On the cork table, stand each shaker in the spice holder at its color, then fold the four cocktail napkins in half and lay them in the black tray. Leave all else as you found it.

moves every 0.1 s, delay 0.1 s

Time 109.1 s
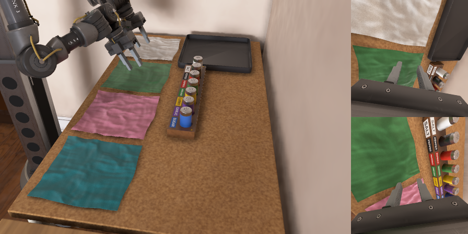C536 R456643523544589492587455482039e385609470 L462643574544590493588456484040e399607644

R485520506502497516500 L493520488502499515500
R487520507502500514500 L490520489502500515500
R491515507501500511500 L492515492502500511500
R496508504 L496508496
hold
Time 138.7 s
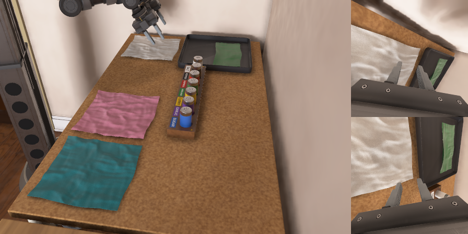C536 R476646590550587498586450495040e460557541 L478646635549587498587450496040e377611616

R482509503501504513500 L490509502501505512500
R482509502501505512500 L490509502501505512500
R482508503501505512500 L490508502501505512500
R482509503501505512500 L489508502502505512500
R482508503501504512500 L489508502502504512500
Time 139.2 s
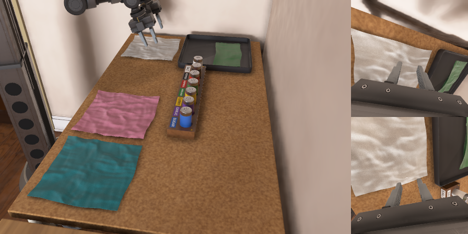C536 R467650591531595496594468487040e459560540 L473650636531595496594469487040e382609619

R485507503501503510500 L491506502501503510500
R490504502501502507500 L494505502500502507500
R495502501501502504500 L497502500500502504500
L499501500
hold
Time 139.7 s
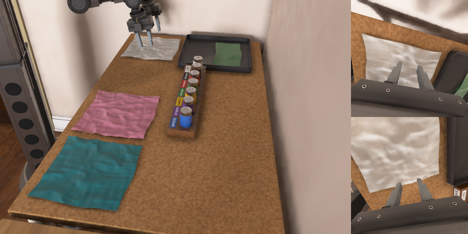C536 R463652592521598496596479483040e458561540 L470652637521598496596479483040e384609621

hold
R500505501500500504500 L501504500501500503500
R500510501501500508500 L502510501501500507500
R500515502502501512500 L502515501502501512500
R501518502503501514500 L502518502502501514500
R502520502503501512500 L502520502502501512500
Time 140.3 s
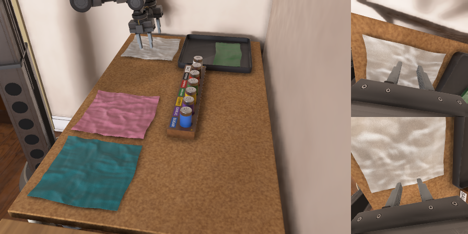C536 R462656593510599498598490482040e458563539 L471656637510599498598490482040e390606626

R501522501502501508500 L502521502502501508500
R500518501 L501518501
R500513501500500501500 L500512501
L500507500500500500500
R500503500
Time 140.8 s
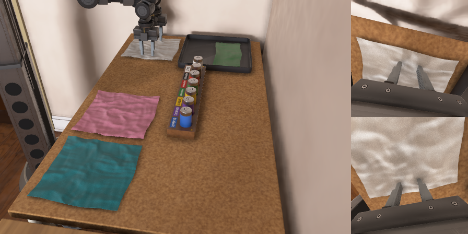C536 R463664593500600500598500481040e454566541 L472664638500600500598500481040e395605629

hold
hold
hold
R500500500
R500501500 L499501500
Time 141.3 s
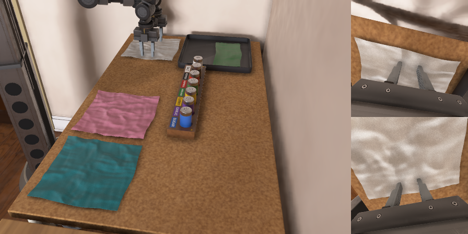C536 R463665593500600500598500481040e454567541 L472665638500600500598500481040e395604629

R500502500 L500503499
R500503499 L500504500
R500503500 L500503500
R500503500 L500503500
R499503500 L500503500
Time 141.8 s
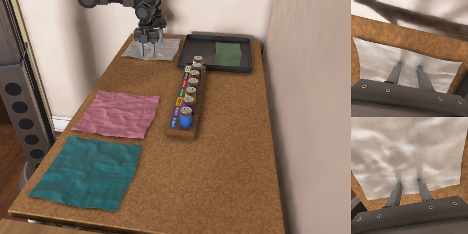C536 R463666593500600500598500481040e453567541 L472666637500600500598500481040e395604629

hold
R500503500500500500495 L500503500500500500495
hold
hold
R500503500 L500504500
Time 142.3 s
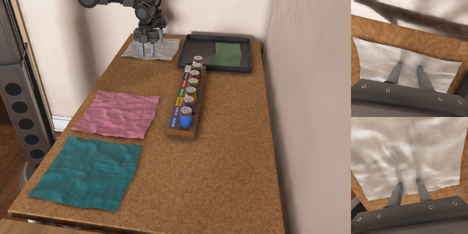C536 R463666593500600500598500481035e453567541 L472666637500600501598500481035e395604629

R500503500500500500496 L500503500499500500496
hold
hold
R501502500
R501502500500500500495 L501503500500500500495
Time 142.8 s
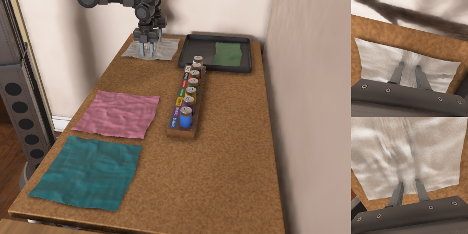C536 R463666593500600500598500481032e453567541 L471666637500600500598500481032e395604629

R501503500
hold
hold
R501503500500500500496 L500503500500500500496
hold
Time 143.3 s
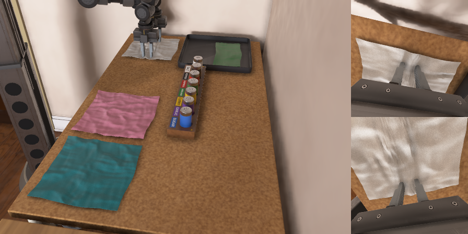C536 R463666593500600500598500481024e453567541 L472666637500600500598500481024e395604629

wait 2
R501502500500500500495 L500504500500500500495
hold
R501503500
L501503500
R501503500500500500496 L501503500500500500496
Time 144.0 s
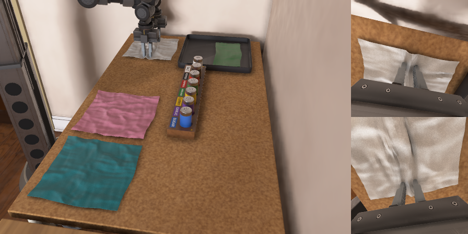C536 R463666593500600500598500481019e453567542 L472666637500600500598500481020e395604629

hold
hold
hold
R501503500500501500495 L500504500500500500495
hold
L500503500
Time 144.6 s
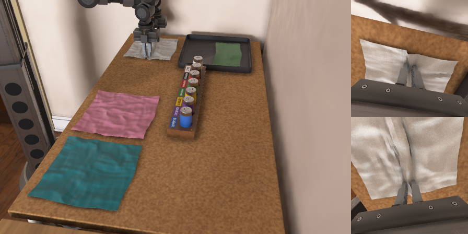C536 R463666593500600500598500481012e453567542 L472666637500600500598500481012e395604629

hold
R501503500500500500494 L500503500500500500494
R501503500500500500494 L500504500500500500494
R500502499
R500503499500500500495 L500503500
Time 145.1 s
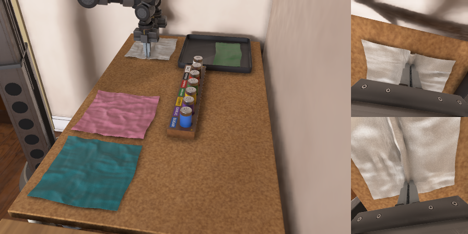C536 R463666593500600500598500481002e453567542 L472666637501600500598500481002e395604629

hold
hold
hold
L500504500
hold
L500503500
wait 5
L500504500
hold
L500503500
hold
hold
hold
L500504500
hold
L500503500
hold
hold
hold
hold
L500504500
hold
L500503500
hold
hold
hold
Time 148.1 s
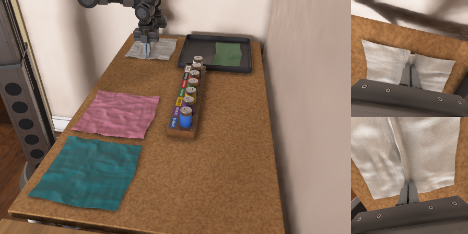C536 R463666593500600500598500481002e453567541 L472666637500600500598500481002e395604629

hold
L500504500
hold
L500503500
hold
hold
hold
L500504500
hold
L500503500
hold
hold
hold
hold
L500504500
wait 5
Le499500495
hold
hold
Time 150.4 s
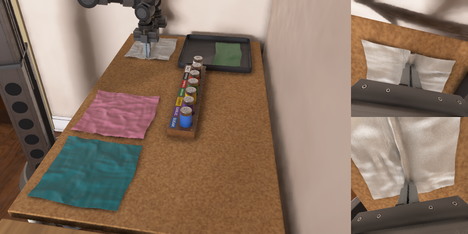C536 R463666593500600500598500481002e453567541 L472666637500600500598500481002e395604628

R501497499500500498500 L500497500499500498500e498502494
R502489499499500496500 L501489500499500496500
R503479499499500493500 L502479499498500493500
R503472499498500491500 L502472499498500491500
R502469499498500489500 L503469499498500489500
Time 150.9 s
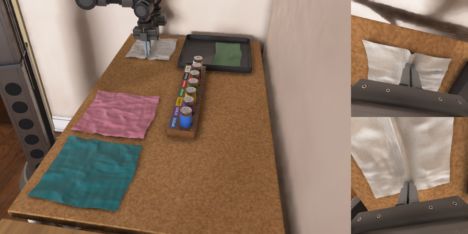C536 R464661593506600499598493481002e456565539 L472661637506600498598493481002e391606625

R503468500498500488500 L504468499498500488500
R506469499498500489500e508480506 L506469500498500489500
R508470499497500490500e508474510 L507470499498499490500
R509470498497500491500e508471512 L509470499499500491500
R509470498498500491500e507471511 L509470498499500492500
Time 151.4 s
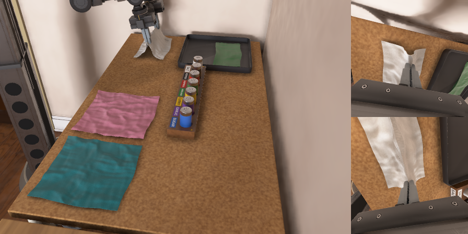C536 R466646593524597496595476482002e460555542 L475646637524597495595475482002e388608620

R510470497498500492500e507469510 L510470498499500492500
R512470497498500493500e506468510 L512471497498500492500
R515473496498500493500e505469509 L515473495498500493500
R518475494498500493500e505468507 L518475494499500493500
R522479493499498493500e507470501 L519479493499497494500
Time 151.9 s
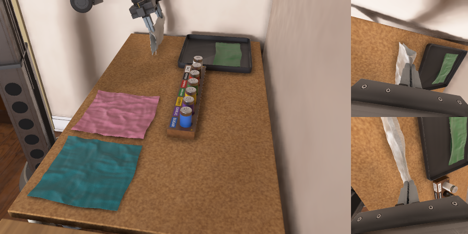C536 R472632591536593493591463483002e464540546 L480632635536593492591463482002e391606617

R525483491499496495500e509472496 L518485492499495495500
R527489490499494496500e511479489 L518489491499494496500
R528493489500493497500e512486484 L518492491500494496500
R529496489500493497500 L519495491500493496500
R529497489500494497500 L518497491500494497500
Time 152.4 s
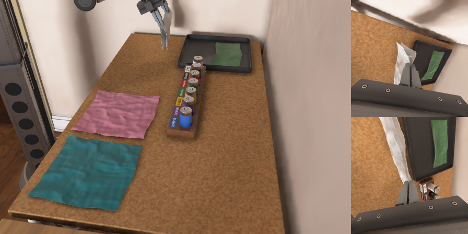C536 R484626587544590495589456490002e468531541 L489626632544590495589456490002e395604618

R523498491500495498500 L515497492500495498500
R516498494500497498500 L510498494500497498500
R507498497 L505499497
R502499499
hold
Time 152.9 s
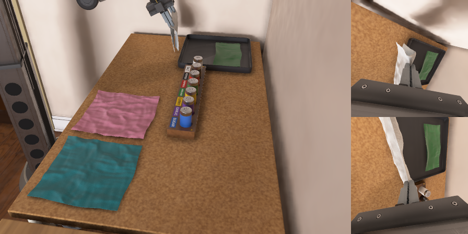C536 R493625584547588498588453495002e471529536 L495625629547588497588453496002e397603619

hold
hold
hold
hold
hold
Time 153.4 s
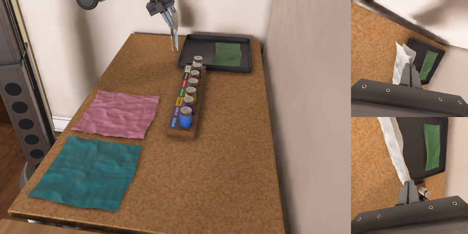C536 R493625584547588498588453495002e471529536 L495625629547588497588453495002e397603619

hold
hold
hold
hold
hold
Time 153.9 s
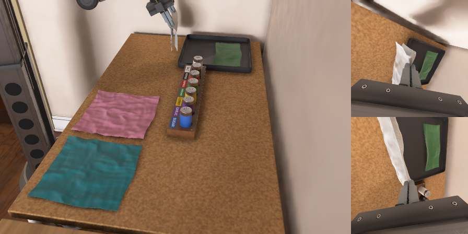C536 R493625584547588498588453495002e471529536 L495625629547588497588453495002e397603619

hold
B501500499
B509500497
B522500492
B537500486
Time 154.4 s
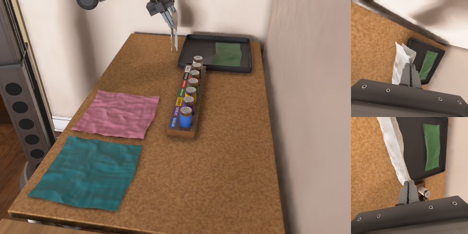C536 R494624584547588498588453495002e474529537 L496624629548588497588452495002e401603620

B549499480
B558499477
L504502499 B563498476
B563498478
R499499499 B558498479
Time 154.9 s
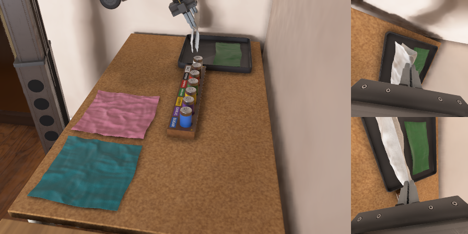C536 R524625580546588494588453489002e501529533 L529625624547588494588453489002e434603622

B551499484
L497498501 B540499487
B527499492
R497498500
hold
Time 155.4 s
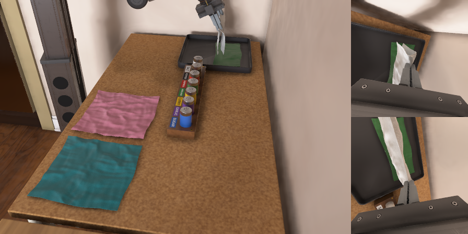C536 R546626575546589492587454485002e518529531 L554626620546588491587453485002e455603622

hold
hold
hold
hold
hold
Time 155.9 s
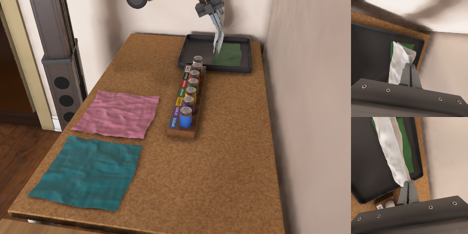C536 R545625576546588492587453485002e517529531 L552625620546588492587453485002e454603622

hold
hold
hold
hold
B500500500
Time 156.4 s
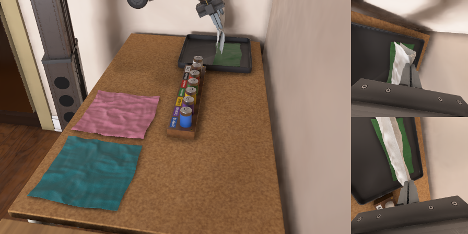C536 R544625576546588492587453485002e517529531 L552625620547588492587453485002e454603622

hold
hold
hold
hold
hold
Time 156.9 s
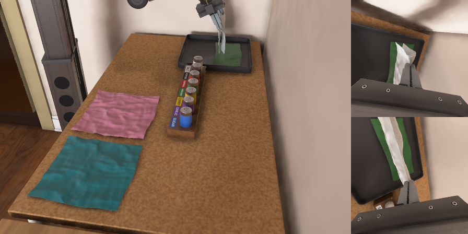C536 R545625576546588492587453485002e517529531 L552625620546588492587453485002e454603622

hold
hold
hold
hold
hold
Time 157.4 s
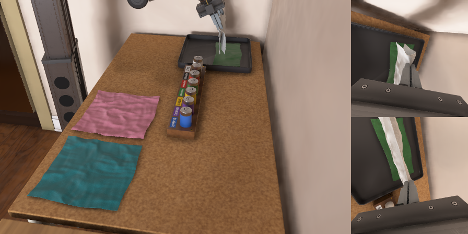C536 R545625576546588492587453485002e517529531 L552625620546588492587453485002e454603622

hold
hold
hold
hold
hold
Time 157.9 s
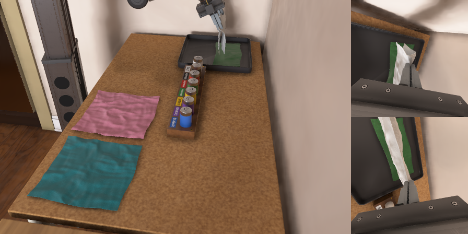C536 R545625576546588492587453485002e517529531 L552625620546588492587453485002e454603622

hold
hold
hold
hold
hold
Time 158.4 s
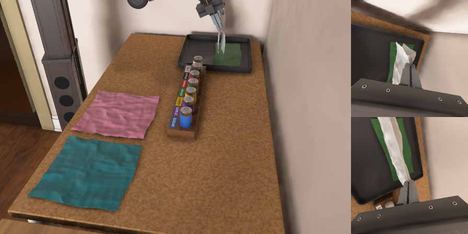C536 R545625576546588492587453485002e517529531 L552625620546588492587453485002e454603622

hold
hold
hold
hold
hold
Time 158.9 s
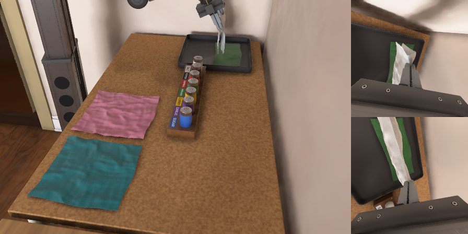C536 R545625576546588492587453485002e517529531 L552625620546588492587453485002e454603622

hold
R505500499 L505500499
R512501497500500499500 L512501497500500499500
R519502495 L519501495
R523502494500500498500 L523502494500500498500
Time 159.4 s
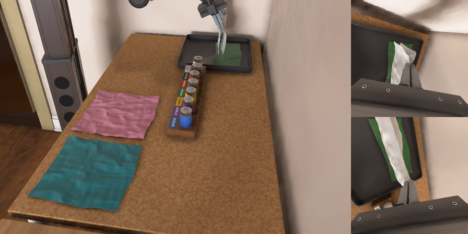C536 R548625575547588492587453485002e518530530 L556625619547588491587452485002e457602621

R524502494500500498500 L525502494
R524502494499500498500 L525502494500500498500
R524502494499500498500 L524501494500500498500
R525502494500500498500 L524502494
R525503494500500498500 L525502494500500498500
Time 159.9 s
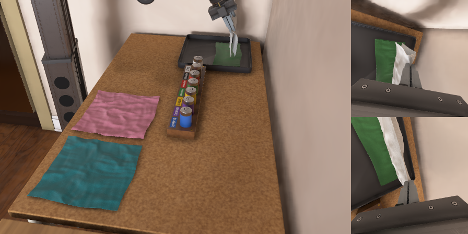C536 R560626572549587491585450485002e518531529 L568626616549587491585450485002e465596618

R525503494500500498500 L525502494499500498500
R524502494500500498500 L525502494499500498500
R523501495500500498500e499500503 L524501495500500498500
R519501496500500498500e499501503 L519501496
R513500498 L513501497500500499500
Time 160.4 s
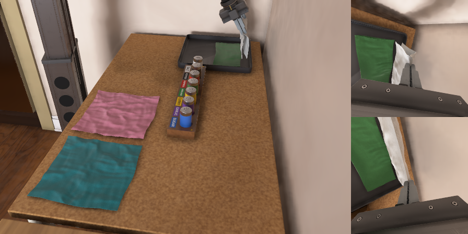C536 R571627569551585491584448485002e518532529 L579627614552585491584448485002e474589616

R506500498
L502499499
hold
R500500500
hold
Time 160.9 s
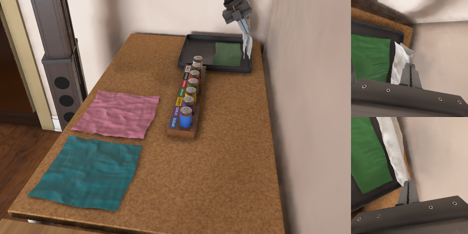C536 R573627569552585491584447485002e518533529 L581627613552585491584447485002e475588616

hold
hold
hold
hold
hold
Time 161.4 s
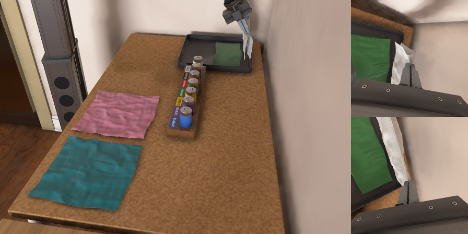C536 R573628569552585491584447485002e518533529 L581627613552585491584447485002e475588616

hold
hold
hold
hold
R498503501 L498503500
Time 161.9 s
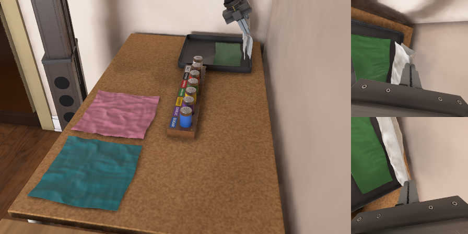C536 R573628569552585491584447485002e518533529 L581628613552585491584447485002e475588616

R496507501 L497507501
R494511501 L494512501
R492513501499500499500 L493513502500500499500
R490514502 L490514502
R488513502e497515500 L489512502
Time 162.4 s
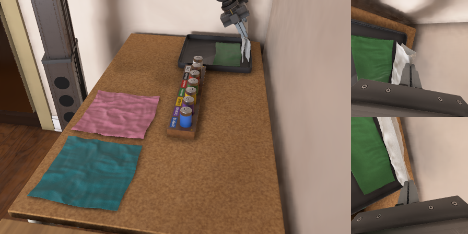C536 R570633570553585491583447486002e517536530 L578633614553585491583447485002e472591616

R487512502e498514497 L487511502
R487511502 L486511502
R487511502 L486511502
R487511502 L487511503e487510505
R486511503 L487511503e487510508
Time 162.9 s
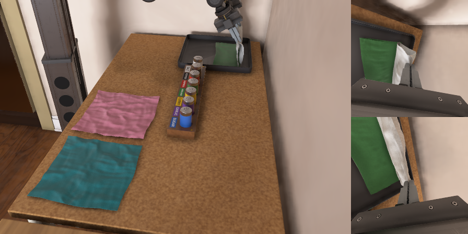C536 R564638571553585490583447486002e516542529 L572638615553584491583447485002e466596616

R487511503 L487512503e487510507
R486511502 L487511502
R487511502 L486511502
R487511502 L487511502e486508503
R487511502 L487512502e486508507
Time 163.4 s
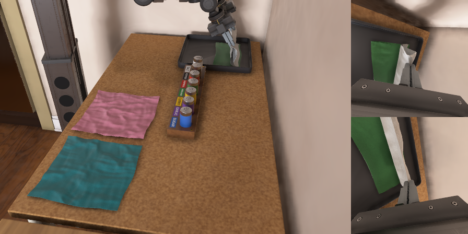C536 R558643572553585490583447486002e514546531 L566643616553585491583447485002e459600618

R487512502500501499500 L488512502500500499500e486508506
R488512502 L488512502e486508503
R488513502500500498500e495514501 L488512502500500498500e485508504
R489512501e495517498 L489512502500500498500e485508507
R489512501500500498500e494516499 L489512502499500498500e485507506
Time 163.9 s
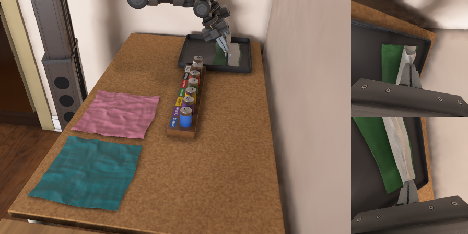C536 R552649573554584490582445485002e512551531 L560649617554583491582445485002e452604621

R489512501499500498500e494513501 L489512501499500498500
R488512502499500498500 L488512502
R488513502499500498500 L488513502500500498500
R489512502 L488513502
R488513502 L488513502
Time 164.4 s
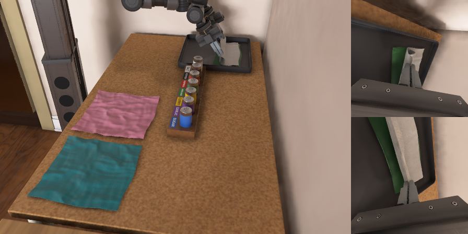C536 R547655574556582489581443486002e509558533 L555655618557582490580442486002e446607621

R489512502 L489512502
R488512502e493515497 L489512502
R491509502 L491510502
R494507501 L493507501
R497503500
